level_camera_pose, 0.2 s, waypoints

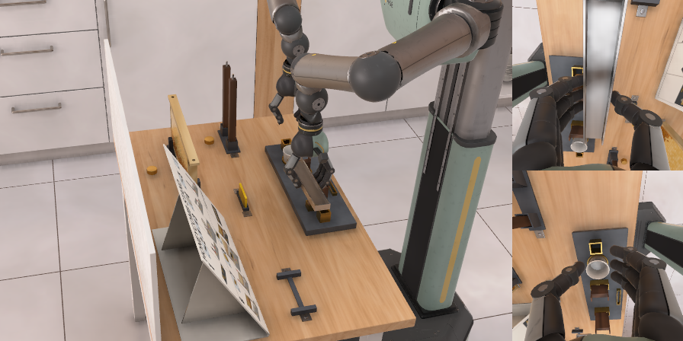R 135 1133 1822, 0 100 0, 97 0 26, 38, tips 0 -29 144, 23 27 146, 0 27 146, -23 27 146. L 167 1117 1497, 3 100 -7, -97 1 -25, 34, tips 0 26 144, 23 -26 146, 0 -26 146, -23 -26 146. Base. Camera 1266, 2 59 81, 100 -3 0
R534783706500600500597500526038t500500500i500500500m500500500r500500500 L542779624503600493403501475034t500500500i500500500m500500500r500500500 B500500500

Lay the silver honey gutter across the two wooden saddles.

R534783706500600500597500526037 L544776638503600492403501475019t500475489i500515496m500515496r500515496
